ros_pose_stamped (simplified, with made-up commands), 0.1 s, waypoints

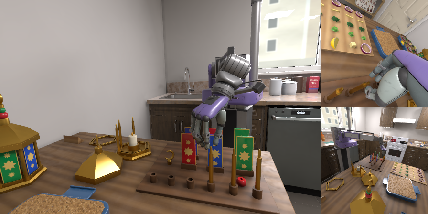R 796 229 1007, 0 -1 -100, 92 -38 0, 21, tips 15 29 122, 21 65 123, 4 65 123, -13 66 119, -28 68 108. Base. Camera 1231 412 1200, -76 -62 -19, -62 78 -6
pose: {position: {x: 0.7963, y: 0.2294, z: 1.0068}, orientation: {x: 0.831, y: 0.556, z: -0.001, w: 0.003}}
gripper: {position: 0.0210}
thumb: {thumb_x: 0.0152, thumb_y: 0.0294, thumb_z: 0.1220}
index: {index_x: 0.0210, index_y: 0.0654, index_z: 0.1229}
middle: {middle_x: 0.0037, middle_y: 0.0654, middle_z: 0.1225}
ring: {ring_x: -0.0125, ring_y: 0.0659, ring_z: 0.1195}
little: {little_x: -0.0277, little_y: 0.0678, little_z: 0.1080}
base: {forward: 0.0000, left: 0.0000, turn_left: 0.000}

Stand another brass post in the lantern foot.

pose: {position: {x: 0.7961, y: 0.2298, z: 0.9589}, orientation: {x: 0.831, y: 0.556, z: -0.001, w: 0.003}}
gripper: {position: 0.0222}
thumb: {thumb_x: 0.0153, thumb_y: 0.0295, thumb_z: 0.1220}
index: {index_x: 0.0211, index_y: 0.0653, index_z: 0.1230}
middle: {middle_x: 0.0037, middle_y: 0.0655, middle_z: 0.1225}
ring: {ring_x: -0.0125, ring_y: 0.0654, ring_z: 0.1194}
little: {little_x: -0.0280, little_y: 0.0686, little_z: 0.1081}
base: {forward: -0.0001, left: 0.0007, turn_left: 0.000}
